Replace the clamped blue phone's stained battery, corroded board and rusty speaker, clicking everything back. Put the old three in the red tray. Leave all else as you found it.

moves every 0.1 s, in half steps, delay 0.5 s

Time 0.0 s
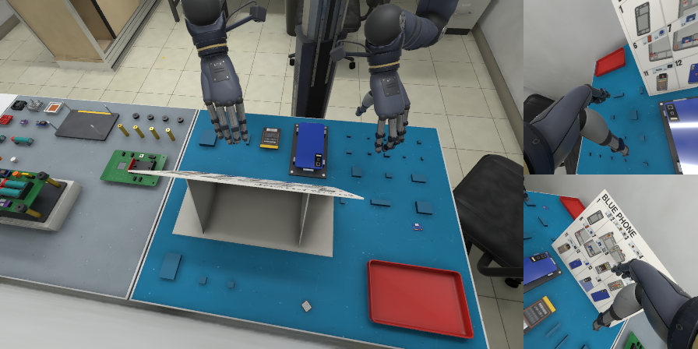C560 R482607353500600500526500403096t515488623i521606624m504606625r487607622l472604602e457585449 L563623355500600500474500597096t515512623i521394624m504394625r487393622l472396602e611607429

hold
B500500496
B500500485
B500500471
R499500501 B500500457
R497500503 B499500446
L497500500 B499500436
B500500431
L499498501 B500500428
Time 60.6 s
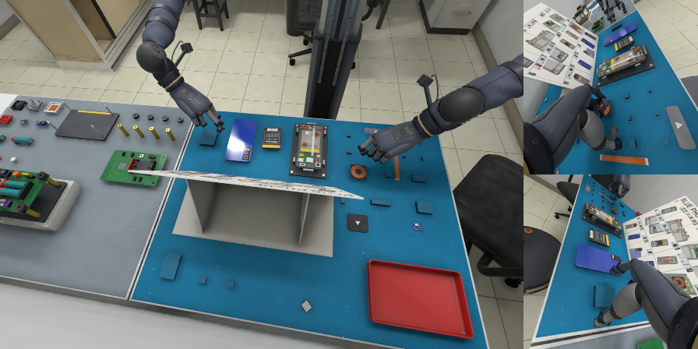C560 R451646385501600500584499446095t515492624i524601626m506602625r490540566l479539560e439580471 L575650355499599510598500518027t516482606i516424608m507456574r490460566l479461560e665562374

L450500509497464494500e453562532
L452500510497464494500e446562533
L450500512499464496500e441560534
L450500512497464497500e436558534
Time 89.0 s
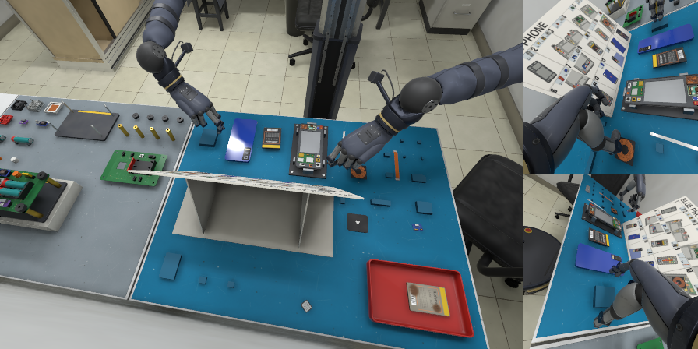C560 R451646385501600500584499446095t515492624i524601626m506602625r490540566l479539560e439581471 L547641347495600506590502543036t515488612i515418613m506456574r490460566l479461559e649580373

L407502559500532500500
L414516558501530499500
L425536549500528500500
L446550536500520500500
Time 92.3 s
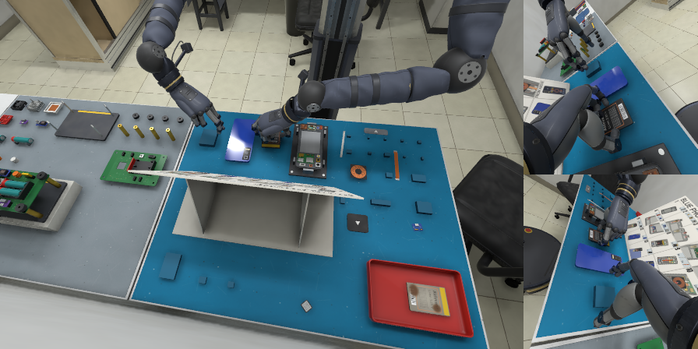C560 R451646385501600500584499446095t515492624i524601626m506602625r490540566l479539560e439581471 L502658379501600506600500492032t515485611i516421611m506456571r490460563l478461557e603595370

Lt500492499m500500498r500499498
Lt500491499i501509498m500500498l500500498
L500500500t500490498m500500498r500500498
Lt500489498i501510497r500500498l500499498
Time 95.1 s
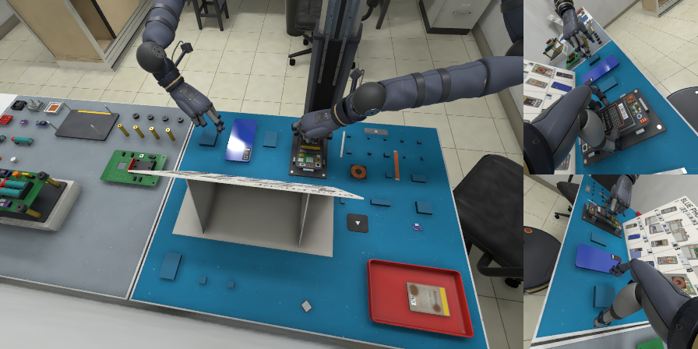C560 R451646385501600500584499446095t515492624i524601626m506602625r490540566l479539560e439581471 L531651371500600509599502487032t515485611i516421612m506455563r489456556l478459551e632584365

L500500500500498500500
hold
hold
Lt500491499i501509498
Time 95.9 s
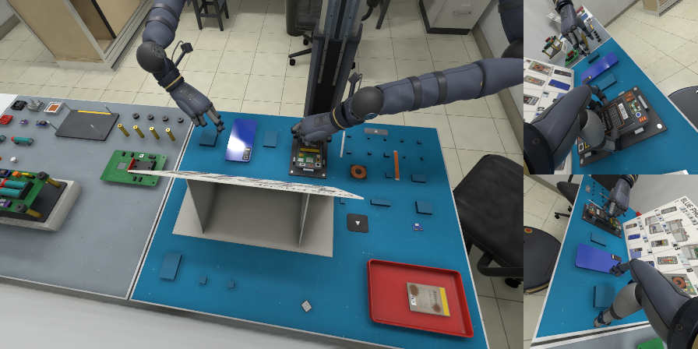C560 R451646385501600500584499446095t515492624i524601626m506602625r490540566l479539560e439581471 L531654371500600509599502488032t516485611i516421612m506455563r489456556l478459551e631585366

L500494500
L500496500t500501500i500499500m500501504r500502503l500501503
Lt499502500i499498500m500500506r500501504
Lm500500506r500502506l501502506
Lm500500506r500501503
Lt500501500m500501505r500500502l501500503
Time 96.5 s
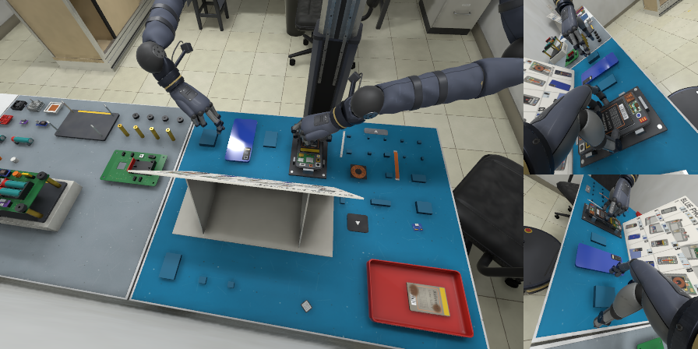C560 R451646385501600500584499446095t515492624i524601626m506602625r490540566l479539560e439581471 L531654371500600509599502488034t515486612i516420613m506455563r489456556l478459551e632585366

L501500499t501496495i501504494m500501504r501501504l501500503
L500504494497504500500t502491495i501508496
L499508490496506498500t501491498i501508499m500501500r500501502l500500501
L499506493t500499498i500501499m500500501r500500501l500500501
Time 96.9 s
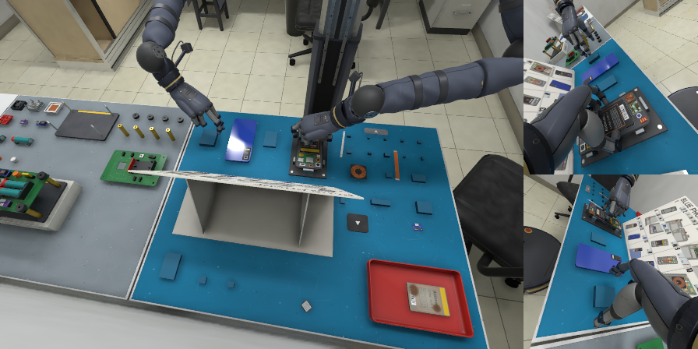C560 R451646385501600500584499446095t515492624i524601626m506602625r490540566l479539560e439581471 L531653371500600509599502488036t515488613i515418613m506455569r489458560l478460554e632585365

L500502497499500499500t500499498i500500498
L501500499t500501497
Lt501497499i501504499
Lt500493498i501508497m500500499r500500499l500500499
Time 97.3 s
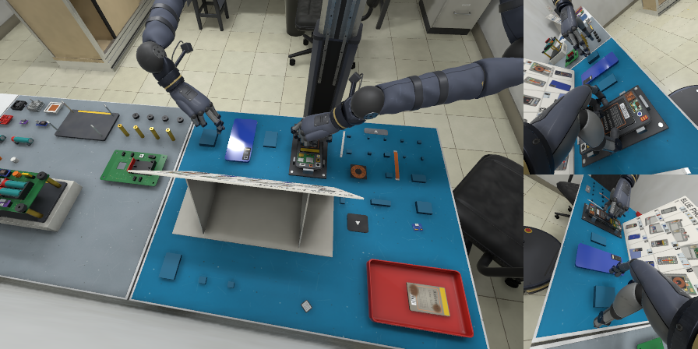C560 R451646385501600500584499446095t515492624i524601626m506602625r490540566l479539560e439581471 L531654370500600508599501486028t516483609i516424609m506456574r490460565l479461559e631585365

Lt501483495i503517493m500500497r500500497l500500497
L500504500t500499500i500502500m500500499r500500501l501500500
L500510500t501493498i501506499m500500499r500500499l500500499
L500514500t500508503i498491504m500500502r500500502l500500502
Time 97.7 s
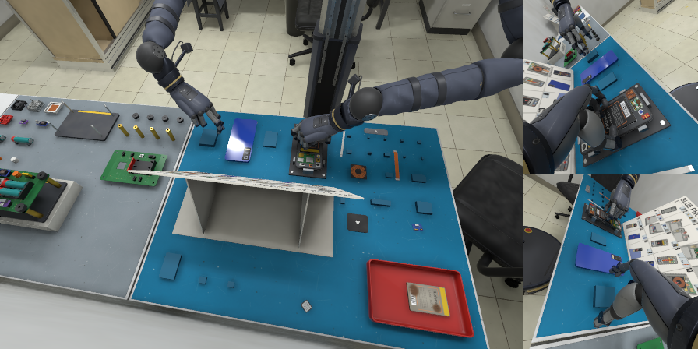C560 R451646385501600500584499446095t515492624i524601626m506602625r490540566l479539560e439581471 L531654370501600507599500485025t516481606i516425608m506456575r490460566l479461560e631585365

L500516500
L500520500t500508503i499492503
L503524500t500507503i499493503
L506524500t499507504i498493503
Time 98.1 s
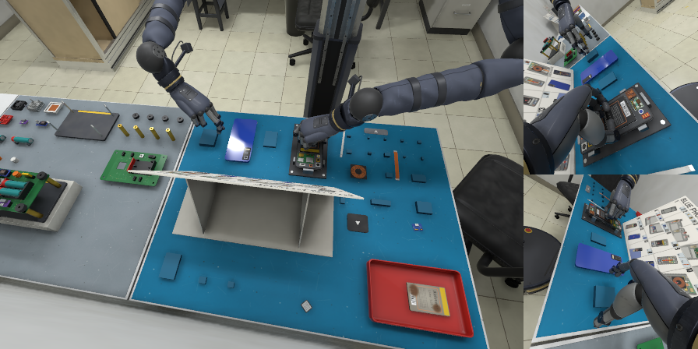C560 R451646385501600500584499446095t515492624i524601626m506602625r490540566l479539560e439581471 L531655369501600507599500485010t517472604i518436605m506456573r490460565l479461558e631585365

L506522500t499507503i498492503
L506512500t499508504i498492504
L507502499i498492504
L507500499t499508503
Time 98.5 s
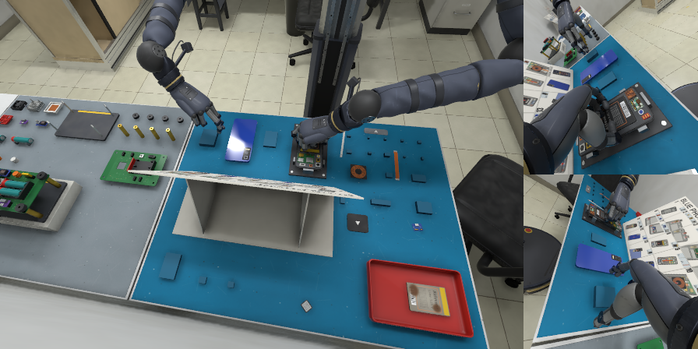C560 R452646386501600500584499446095t515492624i524601626m506602625r490540566l479539560e439580471 L530656369500600506599501486015t517474604i518432606m506456574r490460566l478461560e630585365

Lt500505503
Lt500503502
Lt500501501
L501502501i500499501
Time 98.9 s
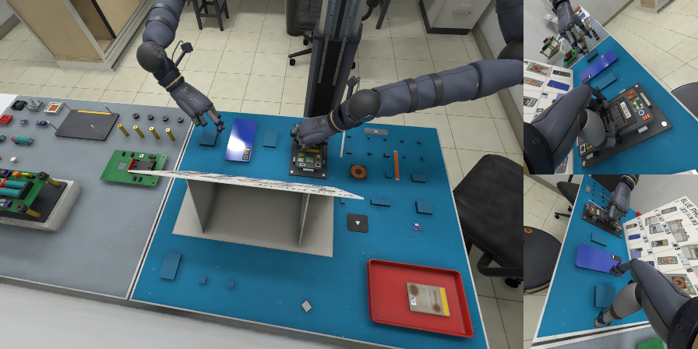C560 R451646385501600500584499446095t515492624i524601626m506602625r490540566l479539560e439581471 L530656370500600506599501486018t517476605i517429606m506456574r490460566l478461560e629586365

L503484503500498500500t500500501
L503466503500492500500t500499500i500500501
L501466504500480500500t500497499i500503499
L501480510500468500500t501496498i501504498
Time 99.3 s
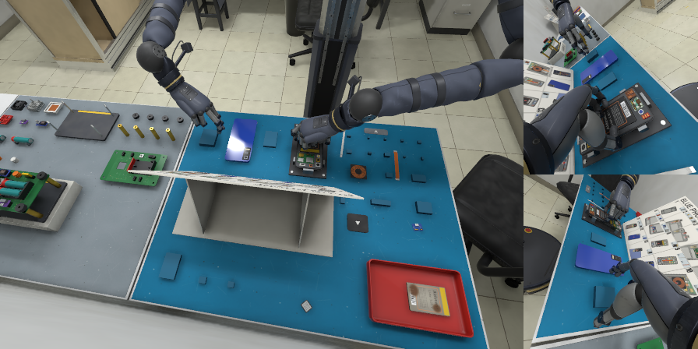C560 R452646385501600500584499446095t515492624i524601626m506602625r490540566l479539560e439581471 L531655370500600507599501485025t516481608i516425609m506456574r490460566l478461560e630585365

L503488511500464500500
L503490511500462500500t500498499
L503492511500462500500
L503494514500462500500
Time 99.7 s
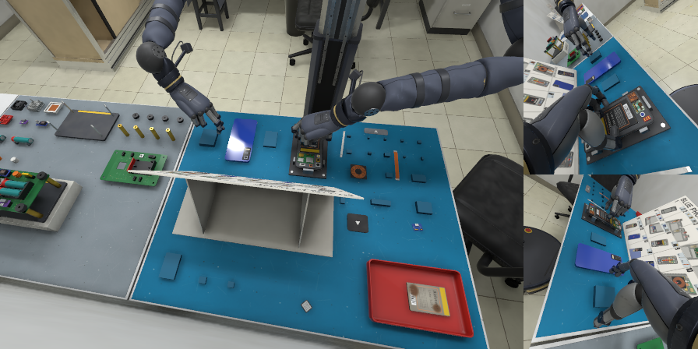C560 R451646385501600500584499446095t515492624i524601626m506602625r490540566l479539560e439581471 L531650370500600507600500490026t516481608i516425610m506456574r490460566l478461560e632585365

L503496514500462500500
L503498514499462499500
L501498516499462499500
L501500516500462500500
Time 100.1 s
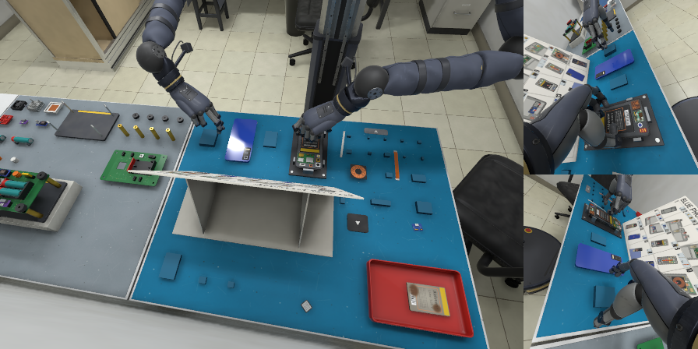C560 R451646385501600500584499446095t515492624i524601626m506602625r490540566l479539560e439580471 L532647372498600507598500518020t517478607i517428608m506456574r490460566l478461560e635589373

L502500517499462501500e490522556
L504500516497464500500
L503502514500464500500
L501502516500462500500
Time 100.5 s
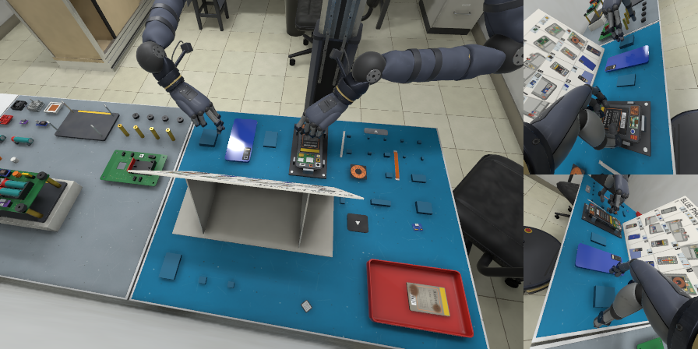C560 R451646385501600500584499446095t515492624i524601626m506602625r490540566l479539560e439580471 L532647375497600506589500545020t516477606i517428608m506456574r490460566l478461560e636596386

L501502516499462499500
L501504516499462499500
L503506514500462500500
L503508514500462500500
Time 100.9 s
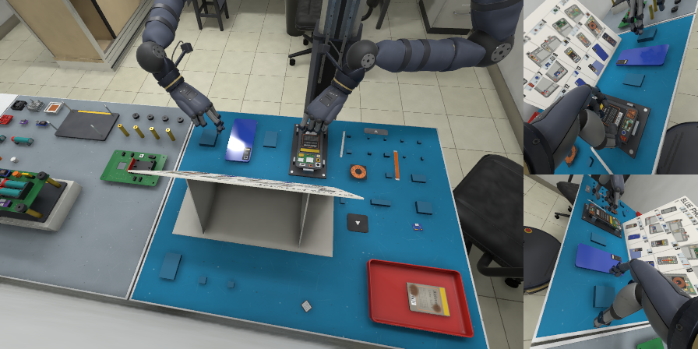C560 R451646385501600500584499446095t515492624i524601626m506602625r490540566l479539560e439581471 L533647378495600505573501569020t516477606i517428608m506456574r490460566l478461560e635601398

L503510511500462500500e471506545
L501514510500464500500
L501520510499468499500
L501526507499474499500
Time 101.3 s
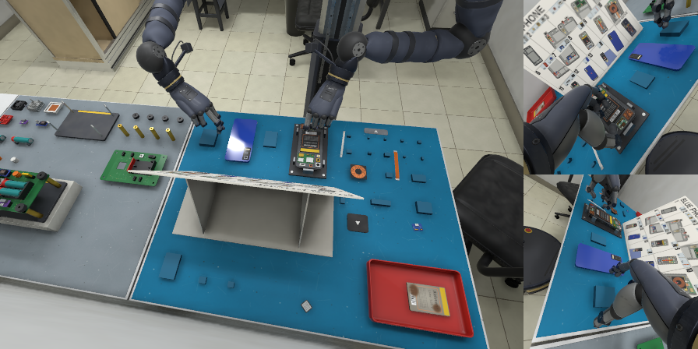C560 R451646385501600500584499446095t515492624i524601626m506602625r490540566l479539560e439581471 L533647381494600503553500585020t516477606i517428608m506456574r490460566l478461560e630605412

L501530504500486500500
L501528501
L500518500
hold
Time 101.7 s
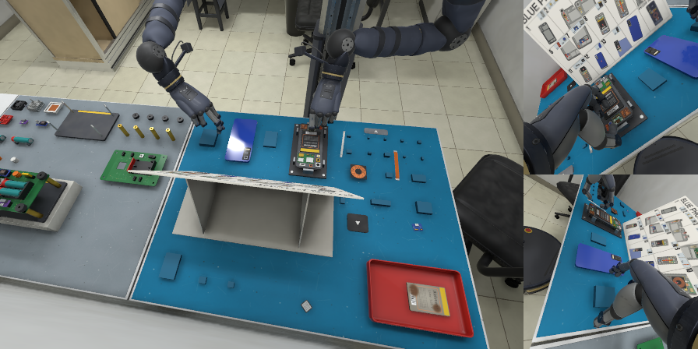C560 R451646385501600500584499446095t515492624i524601626m506602625r490540566l479539560e439580471 L534650384493600502524500597020t516477606i517428608m506456574r490460566l478461560e624606423

hold
Li499499501
Li499499502
hold
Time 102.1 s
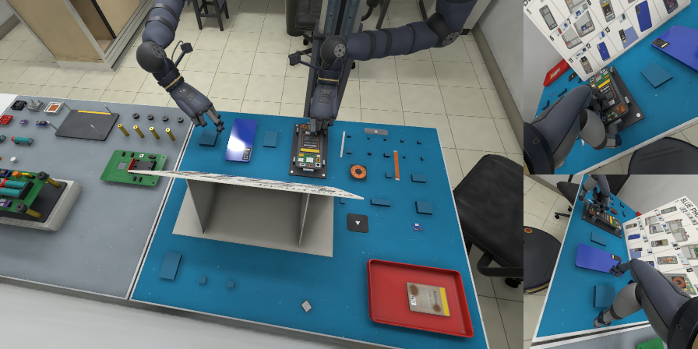C560 R451646385501600500584499446095t515492624i524601626m506602625r490540566l479539560e439580471 L534656384493600501514500599020t516477606i517429607m506456574r490460566l478461560e621606427

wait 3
Lt501497500i500502502
Lt501495500i500504501
Li501505501
Li500505500
Lt500498500i500505500
Li500505501
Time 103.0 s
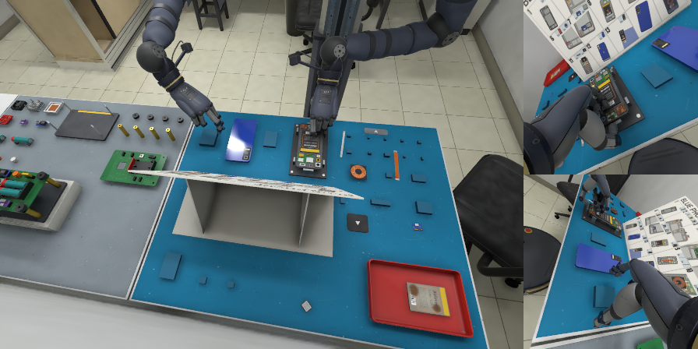C560 R451646385501600500584499446095t515492624i524601626m506602625r490540566l479539560e439580471 L534656384492600500514501599019t516477606i517429607m506456574r490460566l478461560e621606427

Lt500498500
Lt500497500i500504501
Lt500497500i500505500
Lt500497500
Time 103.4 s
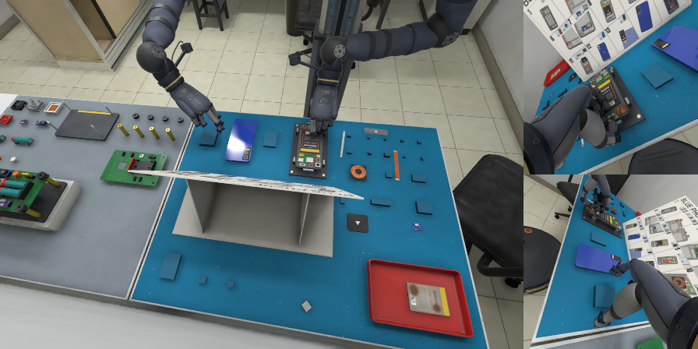C560 R451646385501600500584499446095t515492624i524601626m506602625r490540566l479539560e439580471 L534656384492600500514501599014t517473606i517432607m506456574r490460566l478461560e621606427

Lt500497500i500505500
Lt500497500
Lt500497500i500504501
Lt500497500i500504500
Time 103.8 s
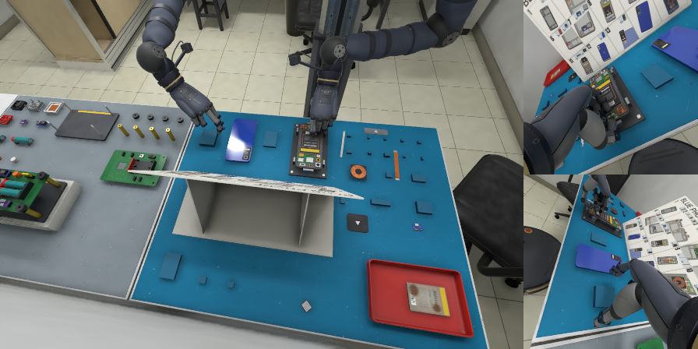C560 R451646385501600500584499446095t515492624i524601626m506602625r490540566l479539560e439580471 L534656384492600500514501599009t517470607i518437608m506456574r490460566l478461560e621606427

Li500505500
Lt501497500i501505500
Lt500497500i500500499
Lt500500499i500502499
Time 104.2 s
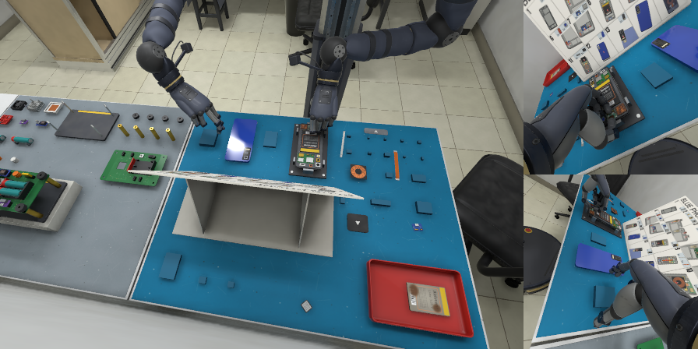C560 R451646385501600500584499446095t515492624i524601626m506602625r490540566l479539560e439580471 L534656384493600500514501599002t517467606i518442607m507456574r490460566l478461560e621606427

Lt501494496i501507495m500500498r500500498l501500498
Lt502489493i503513492m500500497r500500497
Lt502486492i503515491m500500497l501500497
L501498501t502485492m500500497r500500497l501500497
